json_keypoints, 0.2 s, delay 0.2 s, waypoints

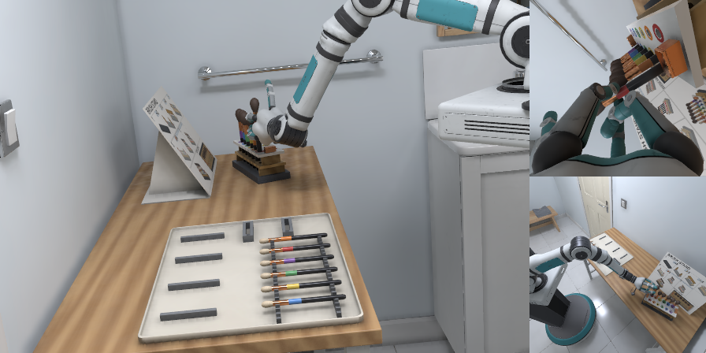R 834 93 169, 90 -43 -6, 43 90 0, 17, tips 0 -9 148, -20 7 93, 11 18 150, -10 18 150, -110 -36 130. Base. Camera -679 1520 571, 70 -66 -26, -70 -71 -10
{"arm": {"points": [725.7, 144.0, 176.0, 826.1, 76.1, 168.6, 842.0, 109.8, 168.6], "thumb": [0.0, -8.6, 147.8], "index": [-19.7, 6.6, 93.5], "middle": [10.7, 17.8, 149.7], "ring": [-10.4, 17.8, 150.4], "little": [-110.0, -36.2, 130.2]}, "base": [0.0, 0.0, 0.000]}

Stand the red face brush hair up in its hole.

{"arm": {"points": [728.2, 143.0, 148.9, 829.2, 82.6, 122.6, 838.9, 103.2, 122.6], "thumb": [0.0, 0.4, 143.0], "index": [-19.7, 6.6, 93.2], "middle": [9.1, 12.4, 146.8], "ring": [-9.5, 12.1, 148.5], "little": [-111.4, -36.7, 128.8]}, "base": [0.6, 0.2, 0.000]}
